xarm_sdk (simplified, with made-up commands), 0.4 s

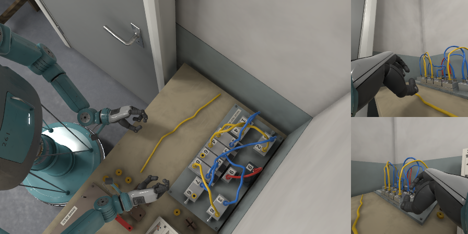R 605 -95 113, 48 70 -53, 84 -21 50, 11, tips 18 28 107, 18 66 108, 6 43 74. L 520 97 97, 88 -29 -38, -48 -53 -70, 12, tips 17 -28 107, 17 -66 107, 6 -43 74. Base. Camera 679 -208 1406, -4 26 -97, 100 9 -1
right.set_servo_cartesian([604.7, -95.5, 113.2, 136.7, -43.6, 109.3])
right.set_gripper_position(99)
right.move_thumb(17.9, 28.4, 106.7)
right.move_index(17.6, 65.8, 107.7)
right.move_middle(6.2, 43.3, 74.5)
left.set_servo_cartesian([519.6, 97.0, 97.4, -118.6, -37.5, -90.2])
left.set_gripper_position(103)
left.move_thumb(17.3, -27.9, 106.7)
left.move_index(17.4, -66.1, 107.5)
left.move_middle(6.1, -42.9, 73.8)
base.move(0.0, 0.0, 0.0)

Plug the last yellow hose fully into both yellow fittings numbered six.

right.set_servo_cartesian([588.6, -86.5, 101.4, 145.8, -35.1, 118.2])
right.set_gripper_position(119)
right.move_thumb(16.8, 26.3, 106.7)
right.move_index(16.6, 67.9, 107.7)
right.move_middle(6.2, 43.7, 73.9)
left.set_servo_cartesian([529.9, 101.1, 96.2, -112.3, -23.5, -96.8])
left.set_gripper_position(116)
left.move_thumb(17.3, -25.9, 106.7)
left.move_index(17.2, -66.2, 107.4)
left.move_middle(6.1, -43.2, 73.2)
base.move(0.2, 0.0, 0.0)
